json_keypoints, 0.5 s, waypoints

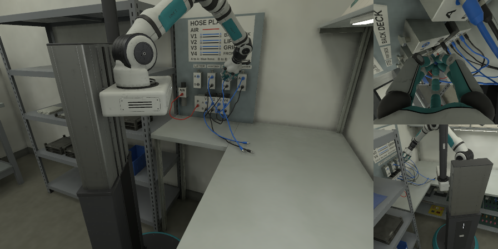R 483 567 323, -22 64 -73, -59 -69 -42, 10, tips 0 -13 147, 12 -4 147, 8 10 147, -8 11 147, -12 -4 147. Base. Camera 224 -713 530, 1 93 -37, 100 -2 -2
{"arm": {"points": [509.8, 489.6, 411.1, 492.4, 577.1, 329.4, 474.6, 556.4, 316.7], "thumb": [0.0, -12.9, 146.8], "index": [12.3, -4.4, 147.1], "middle": [7.8, 10.3, 146.9], "ring": [-8.0, 10.7, 146.9], "little": [-12.3, -3.9, 146.6]}, "base": [0.0, 0.0, 0.000]}

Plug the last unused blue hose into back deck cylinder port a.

{"arm": {"points": [511.2, 500.9, 417.5, 494.9, 580.0, 328.2, 482.0, 566.6, 320.9], "thumb": [0.0, -12.4, 146.6], "index": [11.6, -4.2, 146.8], "middle": [-6.2, 10.3, 140.9], "ring": [1.6, 6.7, 142.4], "little": [-12.3, -3.2, 146.7]}, "base": [0.0, 0.1, 0.000]}
